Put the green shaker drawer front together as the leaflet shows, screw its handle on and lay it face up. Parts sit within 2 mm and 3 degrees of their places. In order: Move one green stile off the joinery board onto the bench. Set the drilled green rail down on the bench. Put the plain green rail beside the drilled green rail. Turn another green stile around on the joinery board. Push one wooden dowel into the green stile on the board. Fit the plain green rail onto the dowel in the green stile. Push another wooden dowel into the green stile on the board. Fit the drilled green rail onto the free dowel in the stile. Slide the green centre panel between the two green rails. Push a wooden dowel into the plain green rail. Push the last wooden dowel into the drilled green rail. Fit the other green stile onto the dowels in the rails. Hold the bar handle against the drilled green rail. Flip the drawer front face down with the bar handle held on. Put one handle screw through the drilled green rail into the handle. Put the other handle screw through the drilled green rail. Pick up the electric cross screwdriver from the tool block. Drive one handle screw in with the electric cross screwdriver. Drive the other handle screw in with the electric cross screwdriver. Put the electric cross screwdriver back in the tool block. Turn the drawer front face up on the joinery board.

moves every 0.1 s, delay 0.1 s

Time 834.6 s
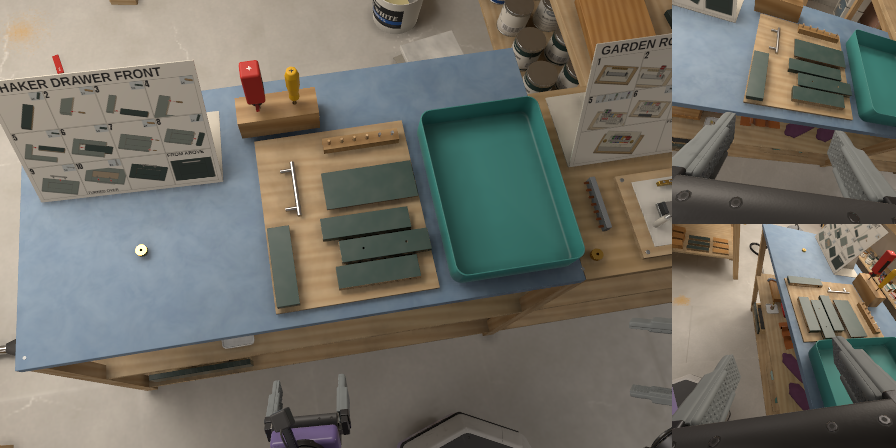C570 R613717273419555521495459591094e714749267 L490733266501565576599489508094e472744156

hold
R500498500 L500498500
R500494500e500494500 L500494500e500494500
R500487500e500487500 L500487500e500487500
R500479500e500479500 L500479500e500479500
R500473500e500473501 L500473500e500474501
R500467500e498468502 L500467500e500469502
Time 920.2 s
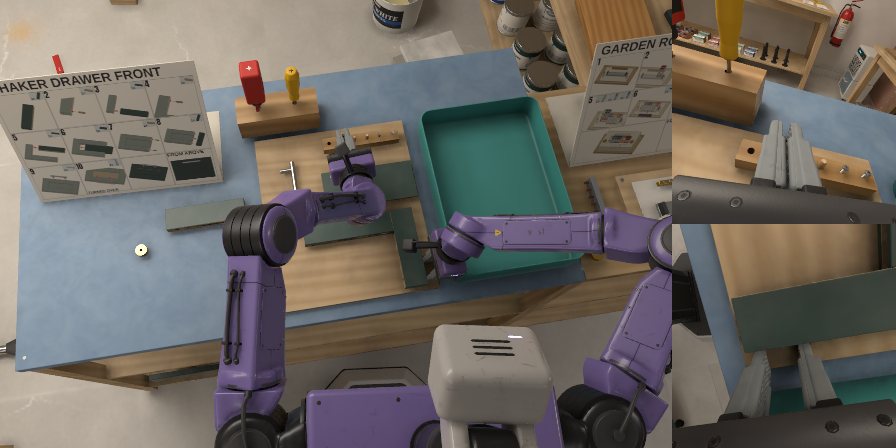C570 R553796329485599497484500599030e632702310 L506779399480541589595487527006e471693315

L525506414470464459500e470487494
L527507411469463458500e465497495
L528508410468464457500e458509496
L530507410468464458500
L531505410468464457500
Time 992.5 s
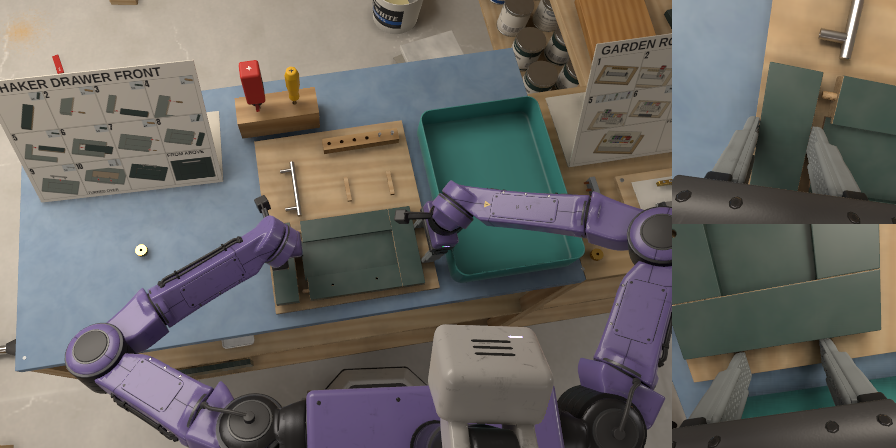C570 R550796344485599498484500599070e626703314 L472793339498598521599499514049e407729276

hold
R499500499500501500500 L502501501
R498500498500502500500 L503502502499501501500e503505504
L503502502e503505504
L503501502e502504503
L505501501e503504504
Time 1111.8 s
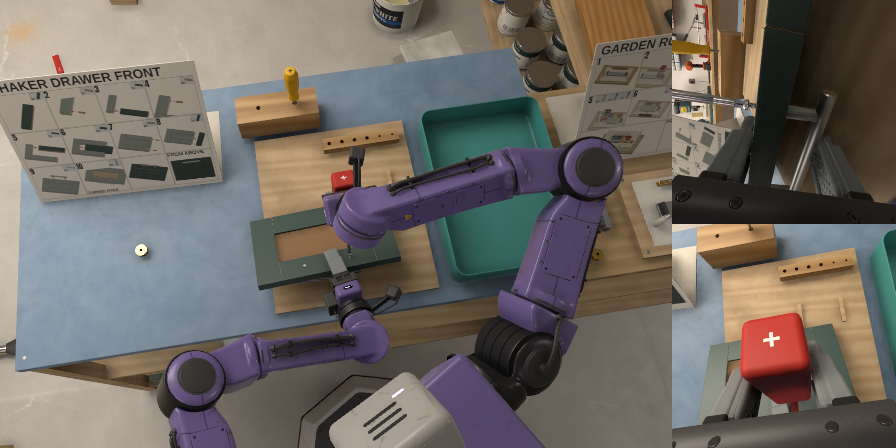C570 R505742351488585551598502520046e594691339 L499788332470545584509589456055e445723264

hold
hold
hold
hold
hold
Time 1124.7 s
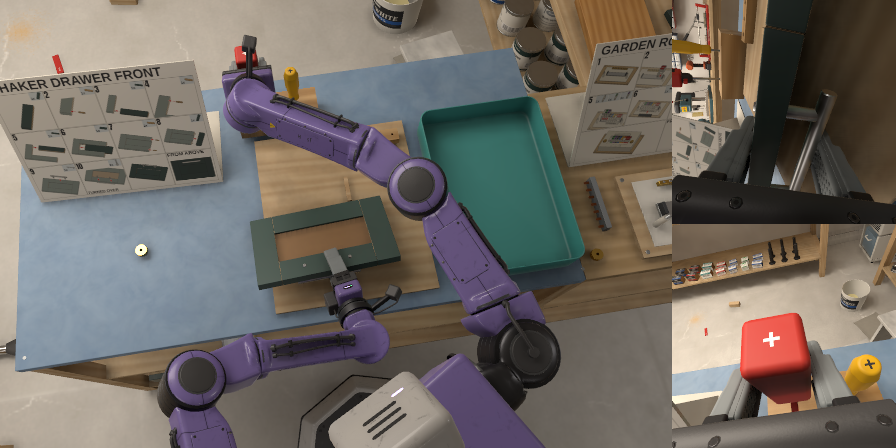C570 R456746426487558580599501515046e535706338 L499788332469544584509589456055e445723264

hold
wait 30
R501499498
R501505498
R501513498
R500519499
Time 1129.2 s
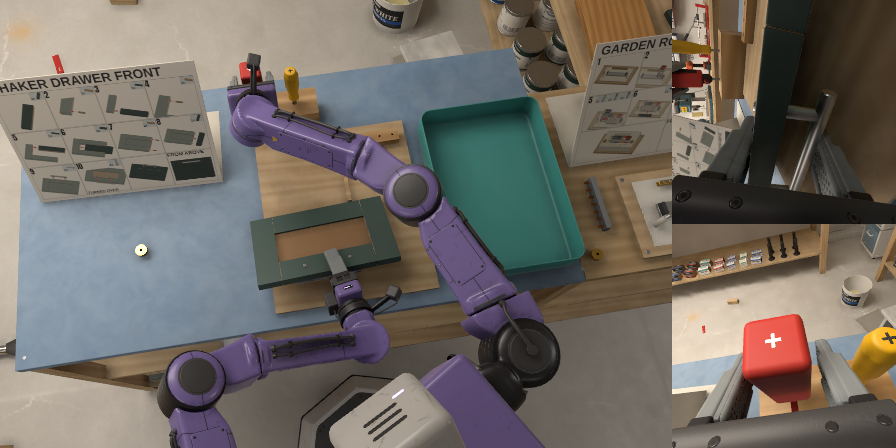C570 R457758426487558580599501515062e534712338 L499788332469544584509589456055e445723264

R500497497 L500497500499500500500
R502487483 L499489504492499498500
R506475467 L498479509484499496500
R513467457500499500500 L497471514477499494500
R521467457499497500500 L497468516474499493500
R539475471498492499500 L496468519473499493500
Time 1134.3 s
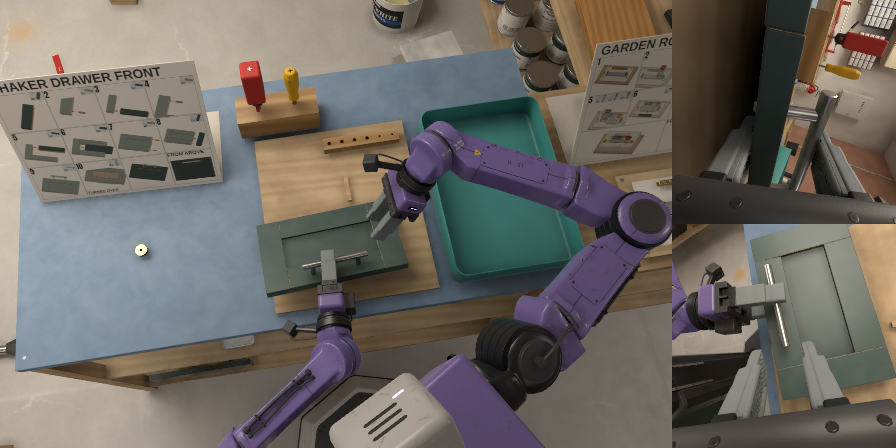C570 R519757339456582464485533593037e620712325 L497781331494527596494404527055e441774220

hold
hold
hold
hold
hold
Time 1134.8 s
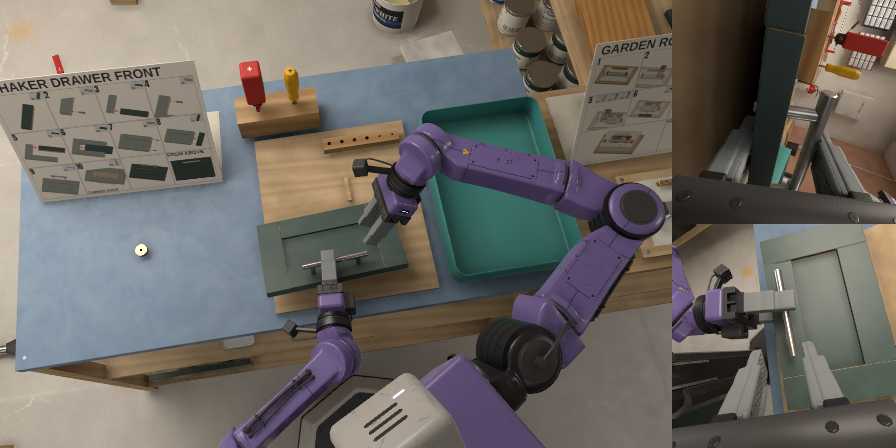C570 R516757337457581461482535592037e618711328 L497781331494527596494404527055e441774220

R499501500
hold
hold
hold
hold
R500499500
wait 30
R495513495501499501497
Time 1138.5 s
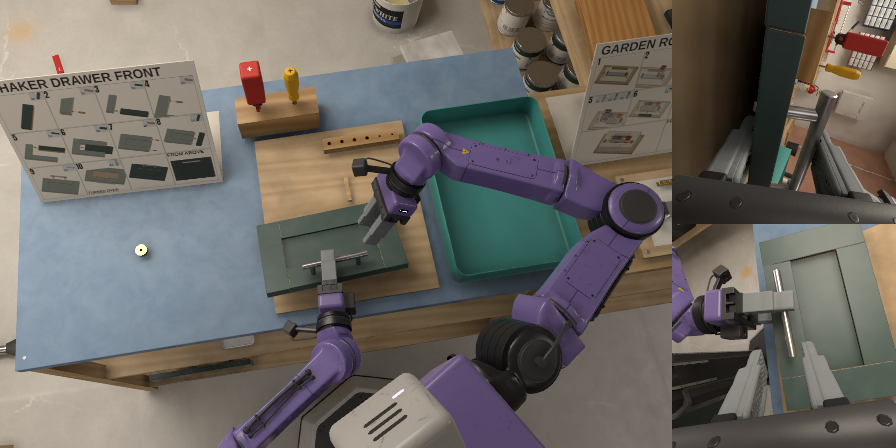C570 R516757337457581461482535592037e618711328 L497781331494527596494404527055e441774220

R491527491501499501495
R488537487501498501500
R488537486
R489530488
R490524489501500500500
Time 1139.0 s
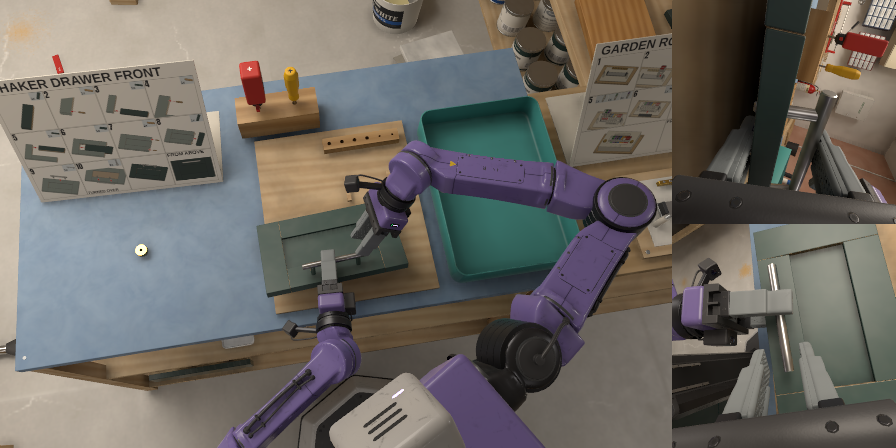C570 R512770333457581461480534592032e615712330 L497781331494527596494404527055e441774220

R491519491
R491516492
R494511494
hold
hold
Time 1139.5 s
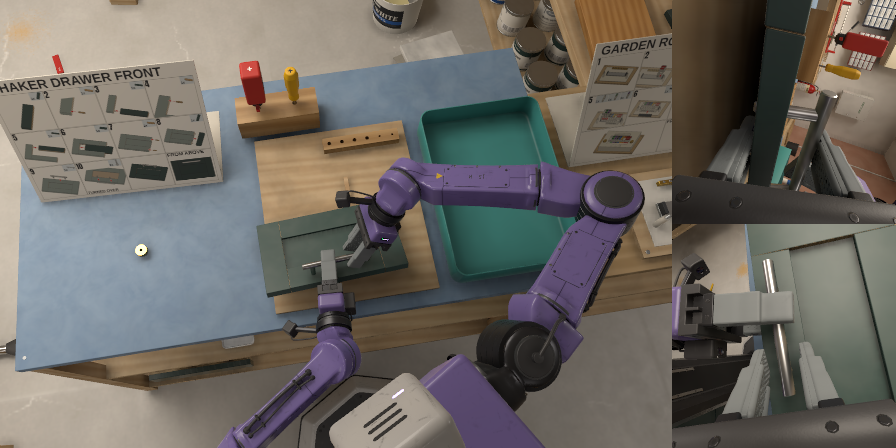C570 R508776330457582461480533592032e612711333 L497781331494527596494404527055e441774220

hold
hold
R500500500500500500468
hold
hold
hold
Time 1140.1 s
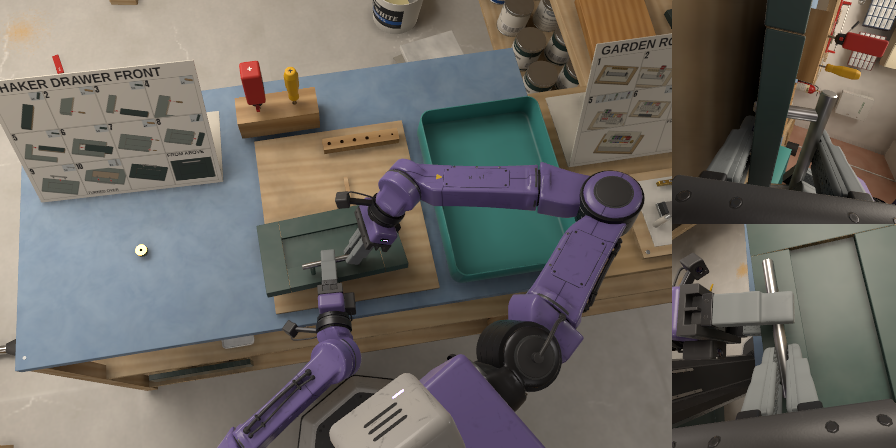C570 R508776330457582461480533592011e612712333 L497781331494527596494404527055e441774220

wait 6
L500499500500500499517
hold
hold
hold
hold
hold
L500500498
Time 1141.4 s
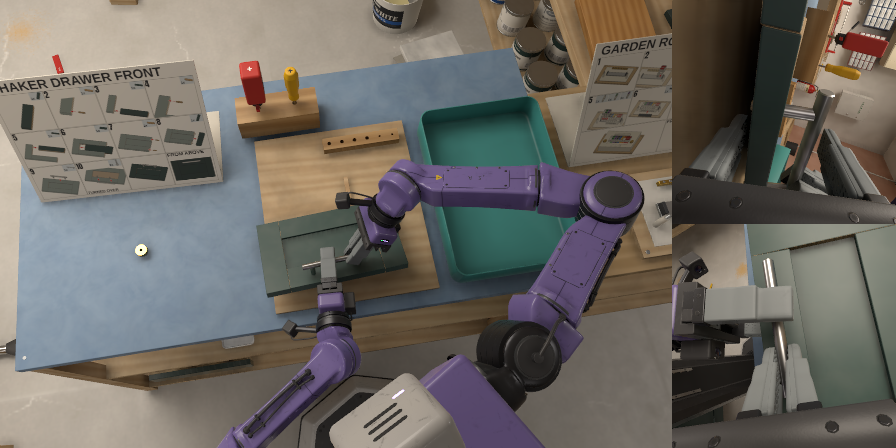C570 R508776330457582462480532592011e612712333 L497781331494527596493404527072e441774220

L501497487
L502492472
L501488460
R500499499 L498486457
R501505496504500501500 L484484464
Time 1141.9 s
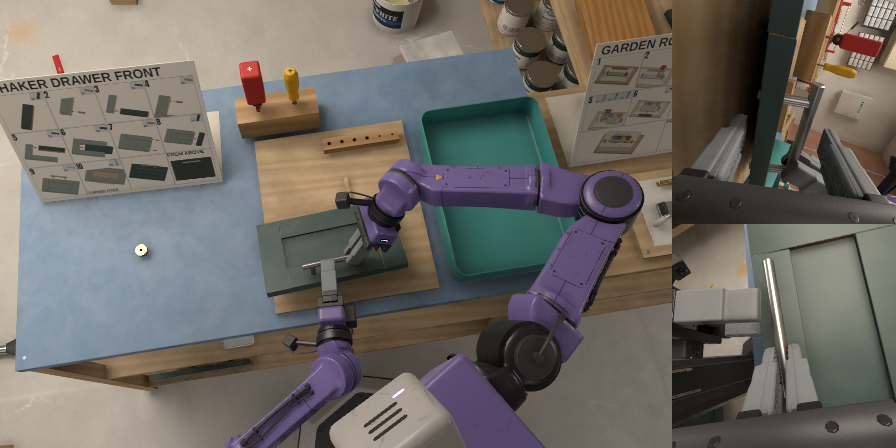C570 R508776330457582462480533592011e612712333 L497778321495527596493404527072e437775214

R502512493510500502500 L468482475e473488472
R503519490515500503500 L455480483e466481472
R502521489517500503500 L449479487e464476472
R502521489517500503500 L448479487
R502519490515500503500 L449479488
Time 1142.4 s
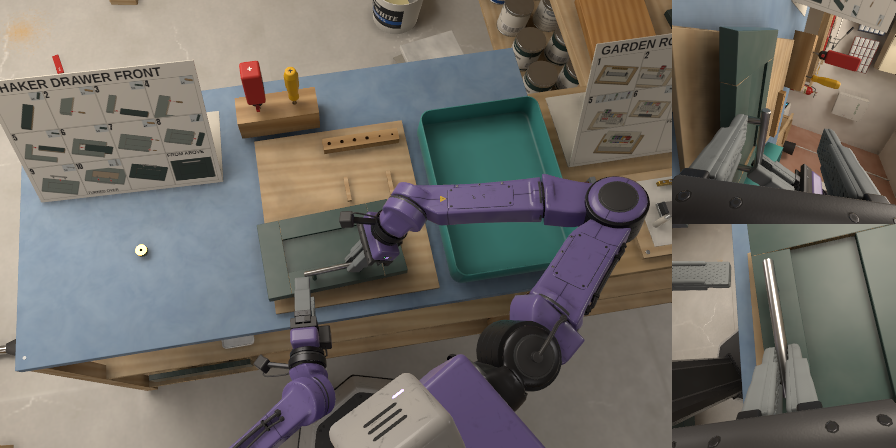C570 R509784327454586479480513597011e615713330 L481770312494527596493404527072e424767202

R502515492512499503500 L461484491
R501511494509499502500
R501506497506499501500 L492497498
hold
hold
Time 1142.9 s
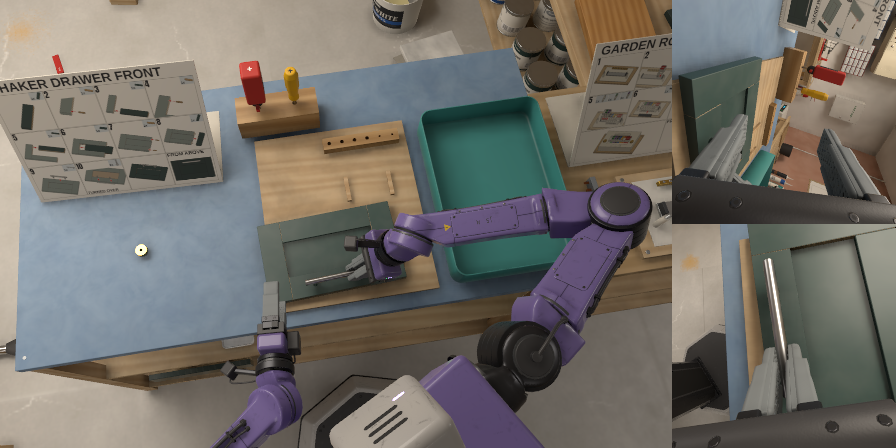C570 R509787325451587491479499598011e616714329 L471766310494527596493404527072e417760196

hold
hold
R501504499499500500523
hold
hold
hold
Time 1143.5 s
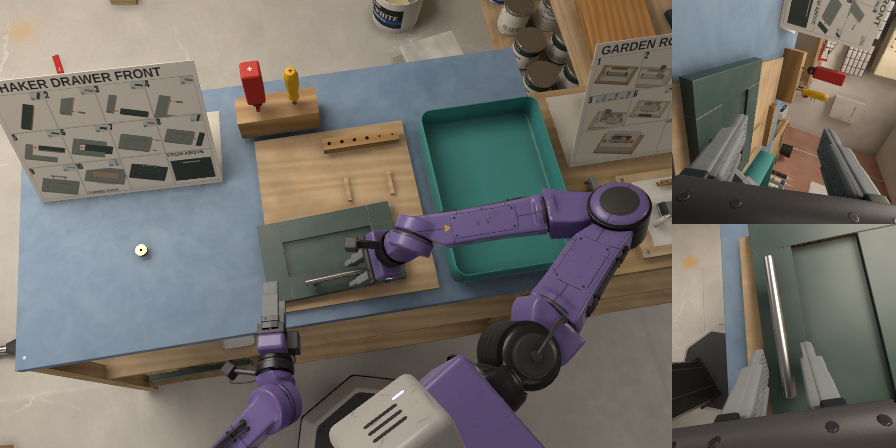C570 R510788325451586490479500598034e616715329 L471766310494527596493404527072e417761196

hold
hold
R500499500
R502486501
R506470502500500500506
R509457509
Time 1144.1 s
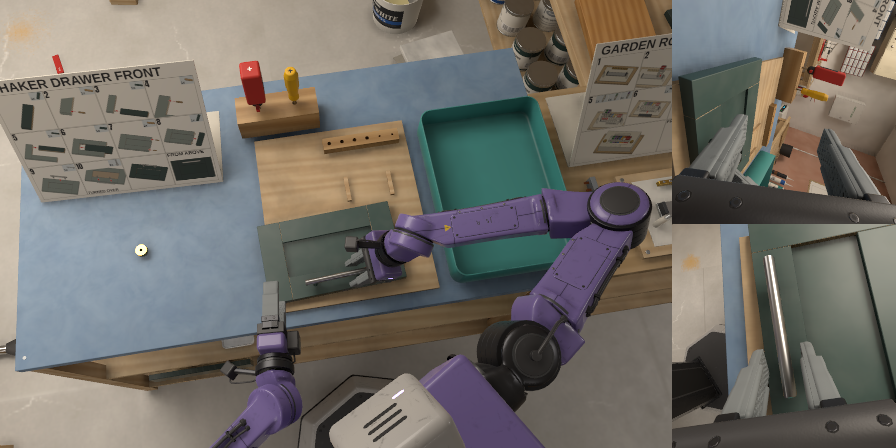C570 R510787325451586490479500598034e618715327 L471766310494527596493404527072e417761196

R511454518500499500510
R511456531
R512459542500499500510
R512461549
R512462551
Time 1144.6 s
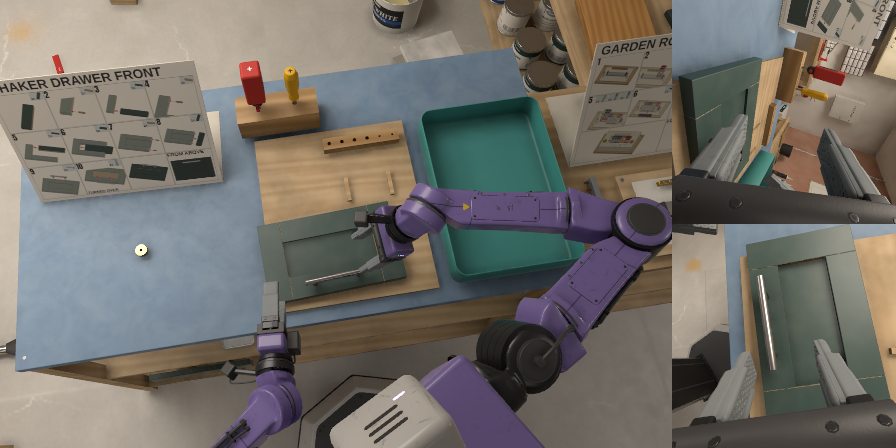C570 R515769335451586490479499598060e623715322 L471766310494527596493404527072e417761196

R509471539
R505483522
hold
hold
R500500500
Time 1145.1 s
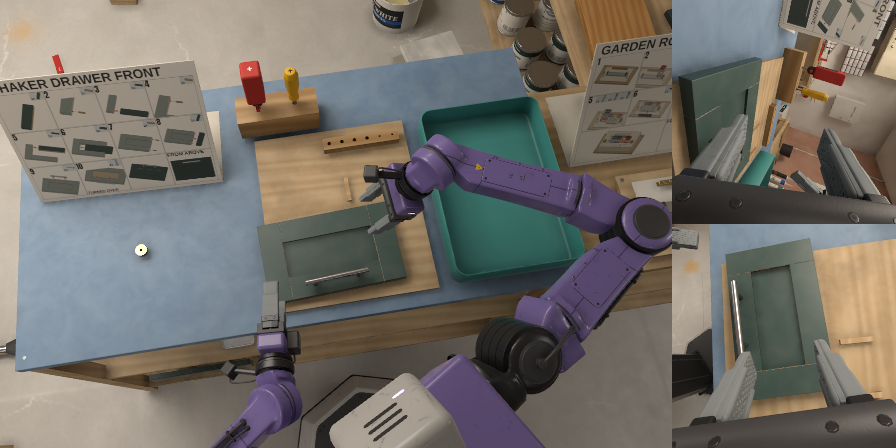C570 R518760347451586489478500598060e623714323 L471766310494527596493404527072e417761196

hold
hold
hold
hold
hold
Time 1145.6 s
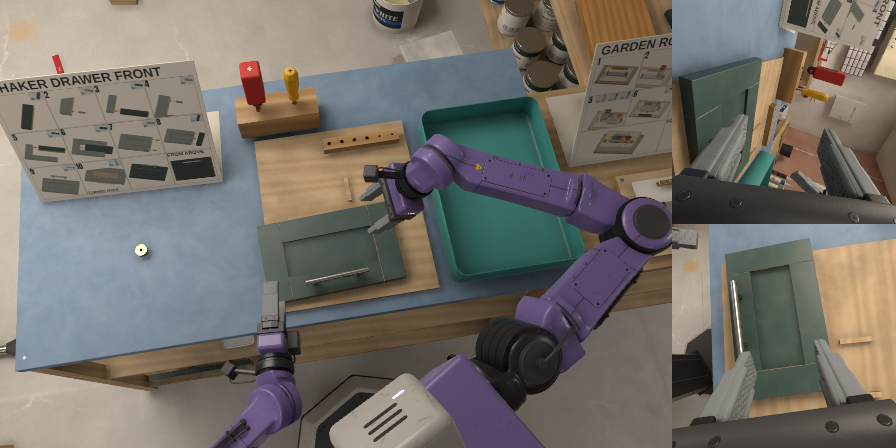C570 R518760347451586490478499598060e623714323 L471766310494527596493404527072e417761196

hold
hold
hold
hold
hold
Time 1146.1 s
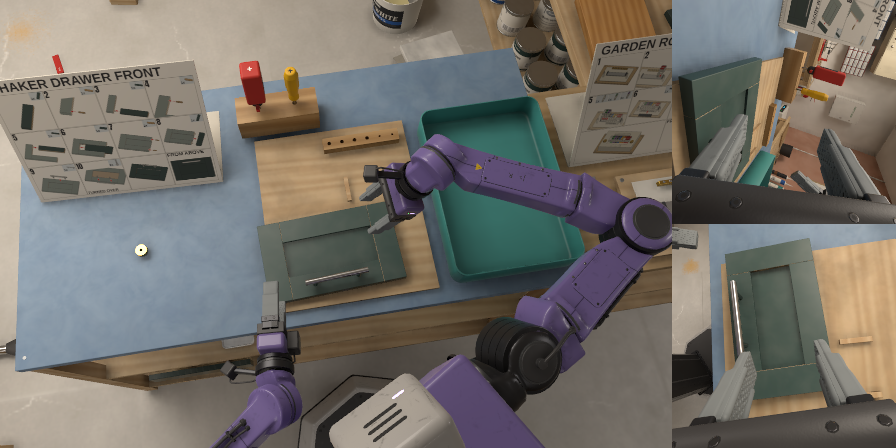C570 R518760347451586490478499598060e623714323 L471766310494527596493404527072e417761196

done
